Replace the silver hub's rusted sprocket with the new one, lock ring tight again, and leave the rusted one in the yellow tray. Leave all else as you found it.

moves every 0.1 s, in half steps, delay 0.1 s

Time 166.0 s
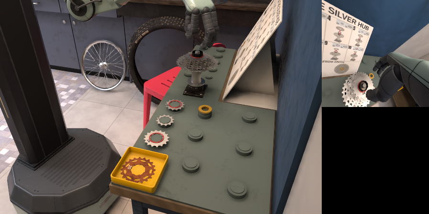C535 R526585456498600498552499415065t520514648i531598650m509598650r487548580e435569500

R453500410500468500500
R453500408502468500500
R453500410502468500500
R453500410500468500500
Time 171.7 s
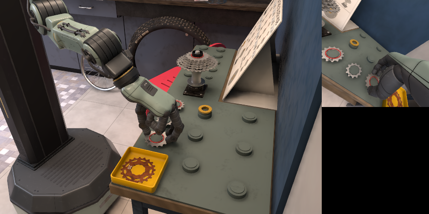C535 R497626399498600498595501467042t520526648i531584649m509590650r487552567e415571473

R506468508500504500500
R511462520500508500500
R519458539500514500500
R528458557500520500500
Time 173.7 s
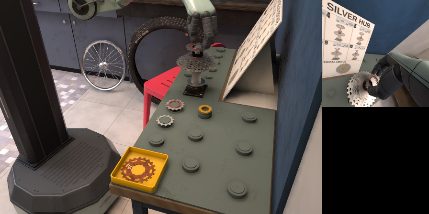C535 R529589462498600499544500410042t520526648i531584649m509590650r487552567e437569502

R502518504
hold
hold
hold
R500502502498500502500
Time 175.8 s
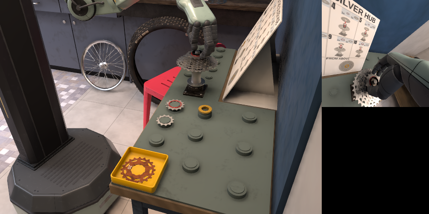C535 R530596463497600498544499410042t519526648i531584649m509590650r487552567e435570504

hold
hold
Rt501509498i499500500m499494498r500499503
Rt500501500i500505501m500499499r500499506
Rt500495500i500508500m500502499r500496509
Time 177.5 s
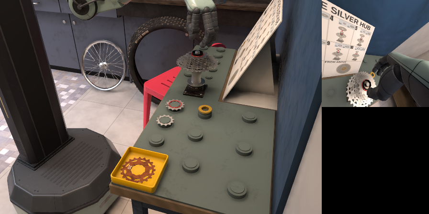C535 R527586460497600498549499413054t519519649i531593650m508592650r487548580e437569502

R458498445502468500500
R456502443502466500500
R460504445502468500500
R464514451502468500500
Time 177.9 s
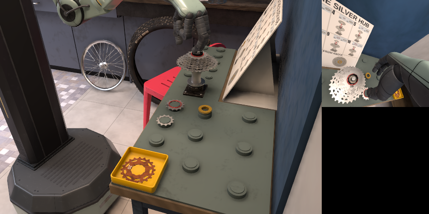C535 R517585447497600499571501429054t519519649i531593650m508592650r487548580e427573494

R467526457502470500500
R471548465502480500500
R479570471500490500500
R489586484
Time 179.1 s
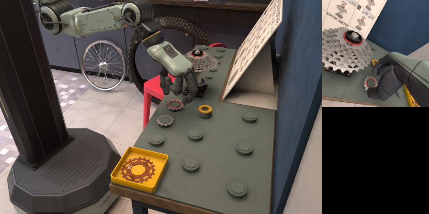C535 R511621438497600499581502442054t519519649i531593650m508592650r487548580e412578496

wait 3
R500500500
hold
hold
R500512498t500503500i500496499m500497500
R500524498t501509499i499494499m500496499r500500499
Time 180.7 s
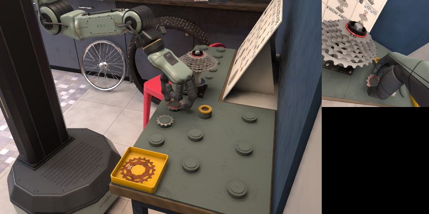C535 R511626438497600499581502442047t520523649i531589650m508590650r487548580e412579496

Rt500509500i500491500m500491500
Rt500505500i500494500m500500499
Rt500505499i500496500m500502499
Rt500503499i499500500m500497499
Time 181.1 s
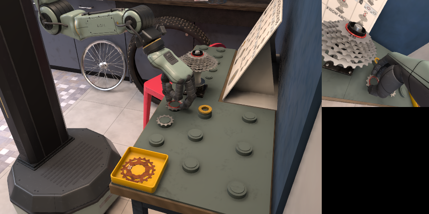C535 R511626438497600499581502442036t520528649i531581650m508586650r487548580e412579496

Rt501508498i499497499m500493499r500500498
Rt501513497i499495498m500490498r500500496
Rt501516497i500494499m499490498
Rr500500496
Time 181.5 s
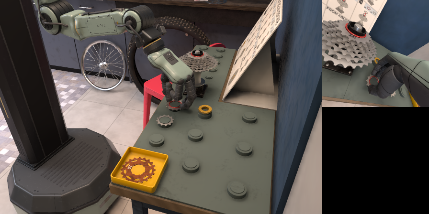C535 R511626438498600499581501442035t519529649i530580649m509586650r487548577e412579496

Rr500500497
Rr500500497
Rr500500497
R500502500
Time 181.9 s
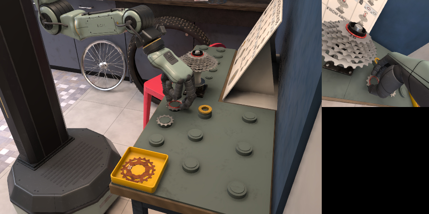C535 R511626438498600499581501442034t519529649i531579649m508586650r487549573e412579496

R500492500r500501497
R500478500
R502454502500504500500
R504436504500510500500t502515496r500501498
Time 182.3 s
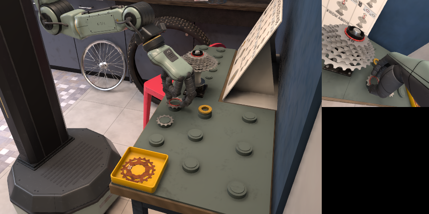C535 R511623438497600499581502441034t519530649i531579650m508586651r487549570e412579496

R506420506500516500500
R508410510500520502500
R510406512500524502500r499502499
R513408516500524500500
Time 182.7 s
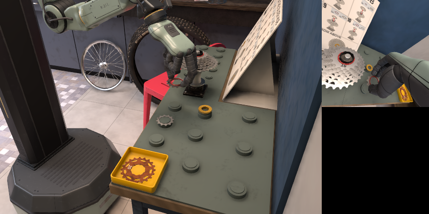C535 R512604440498600499573501431034t519530649i531579650m508586651r487550568e416577495

R525422533502526500500
R537436547502526502500
R548460562500526502500
R556484570500524502500
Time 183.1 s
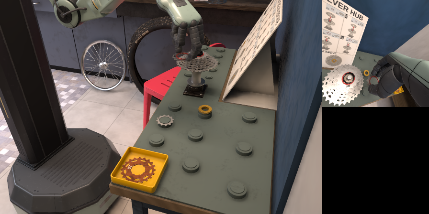C535 R518588448498600500557501418034t519530649i531579650m508586651r486552567e427573496

R552498566500520500500
R540506553500518500500
R525518535
R513524516
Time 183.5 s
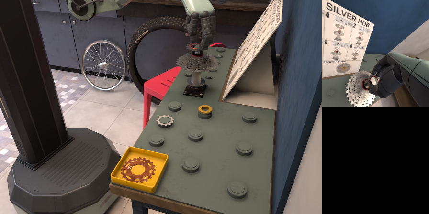C535 R529589462498600500544501410034t519530649i531579650m508586651r486552567e437569502

R504518506
hold
hold
hold
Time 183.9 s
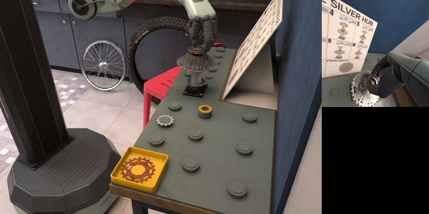C535 R530592463498600500544501410034t519530649i531579650m508586651r486552567e437569503

hold
R500504502496500500500
R500508502494498500500
R500508502
R500506500
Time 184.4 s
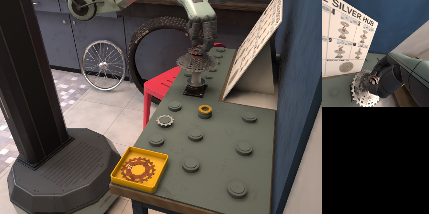C535 R530592463498600498545499411034t519530649i531579650m508586651r486552567e436569503

hold
R500504500
hold
hold
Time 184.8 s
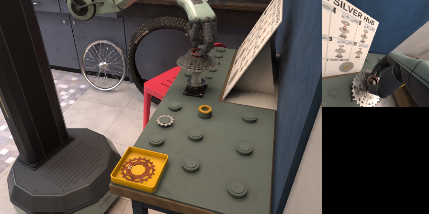C535 R530594463498600498545499411034t519530649i531579650m508586651r486552567e435570504

R498500500
R498502500
hold
R500502500
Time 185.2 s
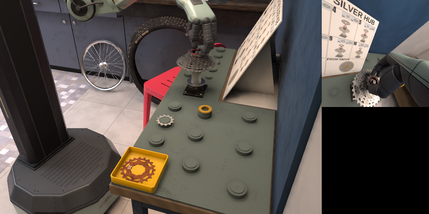C535 R529594463498600498545499411034t519530649i531579650m508586651r486552567e435570504

R500504500
R500506500
R500504500
R500502500
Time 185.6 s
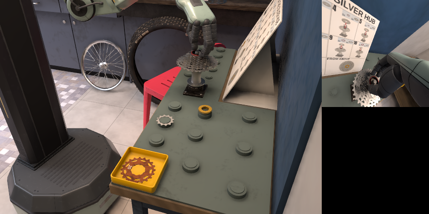C535 R530595463498600498545499411034t519530649i531579650m508586651r486552567e435570504

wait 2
Rt501513497i499497499m500491497r500499501
Rt501504499i499503500m500496498r501498505
Rt501495500i500509500m500502499r501496509
Rt500492500i500511500m501504499r500498508
Rt500490500m501505499r500499507
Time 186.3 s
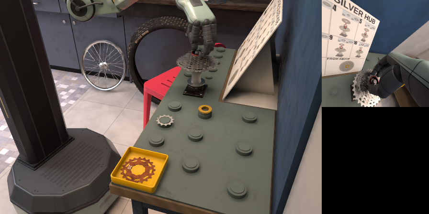C535 R529595463498600498545499411036t519530648i530582650m508587650r487550572e435570504

Rt500491500m500503500r500500504
Rt500496500
Rt501500500r500500501
R500494500t500502500
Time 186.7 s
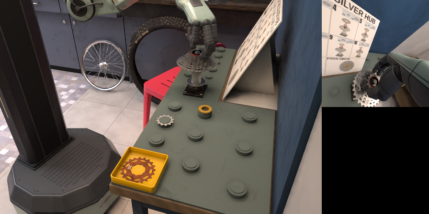C535 R530595463498600498545499411052t519519648i531591650m508591650r487548579e435570504

R500482500
R500468500
R500454500
R500452500
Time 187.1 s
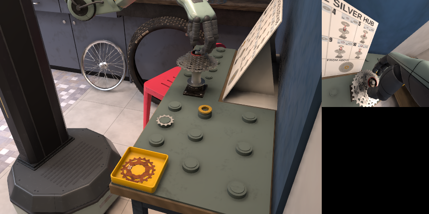C535 R529591463498600498545499411050t519521648i531591650m508591650r487548580e436569503

R500460500
R500476500500500500500
hold
R500498500
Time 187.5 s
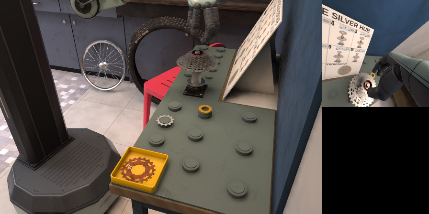C535 R530583463498600498545499411050t519521648i531591650m508591650r487548580e439567503

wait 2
Rt500499501i500502501m500499500
Rt500492502i498510503m499489496
Rt500480502i495522502m499471476
Rt501474500i494527499m500464452
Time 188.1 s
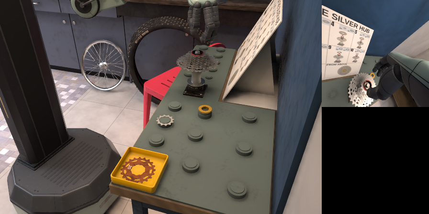C535 R530583463498600498545499411055t519516650i530598652m507584647r487548580e439567503

Rt500475497i493522496m500475453
Rt500484497i493513497m501493470
Rm501498489
Rm501499493
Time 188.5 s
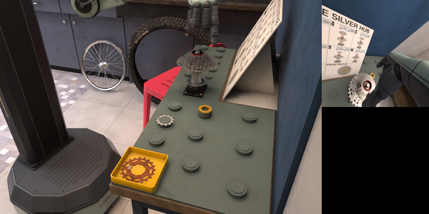C535 R530583463498600498545499411082t519488648i521625649m507553596r487548580e439567503

Rm500499495
R500492500t500504501i500497501
R500476498t500508501i500494501
R494472490t500511501i500491501
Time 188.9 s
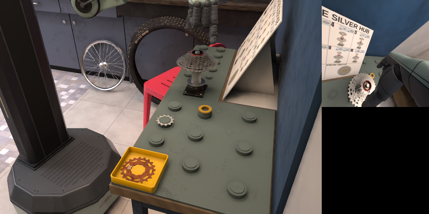C535 R530581463498600498545499411079t519489648i520622649m508552590r487548580e439567503

R485480477t500511500i500490500
R473494459500502500500t500511500i500490500
R464508441500504500500t500511500i500490500
R458528431500504498500t500510499i500490498
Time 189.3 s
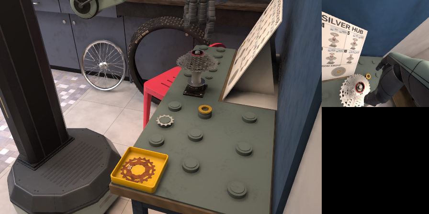C535 R525578456498600498544499410058t520503649i520609650m508552590r487548580e439567500

R458554431500504498500t500510494i500490492
R460572435500506498500t501511485i501490486
R462576439500506498500t502511481i502491483
R462578441498506498500t501511494i500493497m500500498r500500499
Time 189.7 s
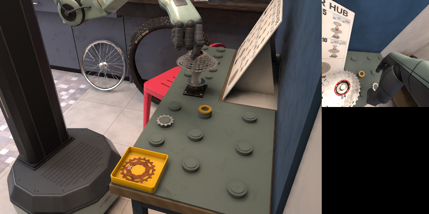C535 R516591441499600498541499409036t520518639i520594639m508552590r487548580e430572496

R464578441498506498500t500501498i501498494m500500499r500500501
R462580439t501499496
R462580439498504498500t501497495m500500501r500500501
R466576443498506498500
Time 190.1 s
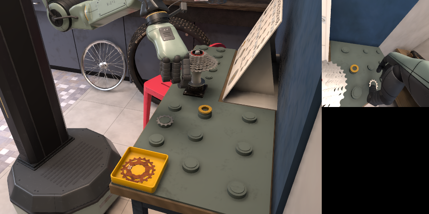C535 R508608427500600498538498407029t522523631i522590631m508552589r487548580e421575494

R468572451498506498500t500500499
R477562463
R489548480
R496530494
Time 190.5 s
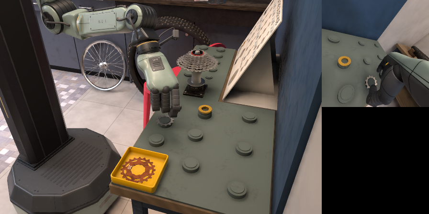C535 R502624417501600498535498406029t522523629i522590630m508552590r487548580e415577492

R498512500
hold
hold
hold
hold
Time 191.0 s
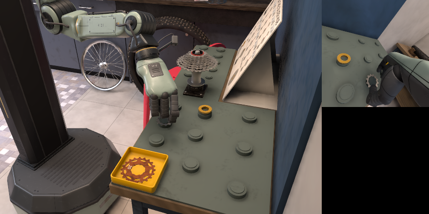C535 R502626417501600497535497406029t522523629i522590630m508552590r487548580e415577493

hold
R500512500
R500524500
R500526500
R500520500
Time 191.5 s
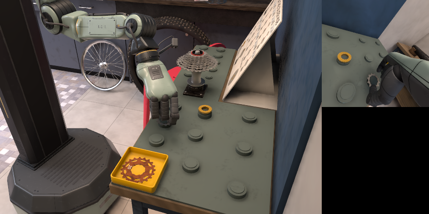C535 R502629417501600497535497406029t522523629i522590630m508552590r487548580e415577493

R500512500
hold
hold
Rt500501500i500498500
Rt500505500i500495500
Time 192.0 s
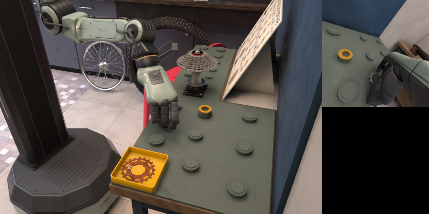C535 R502632417501600497535497406029t522523629i522590630m508552590r487548580e415577493

hold
Ri500495500
Rt500500499i500499500
Rt501503499i501496499m500500498r500500498
Rt501506498i501494497m500500496r500500496
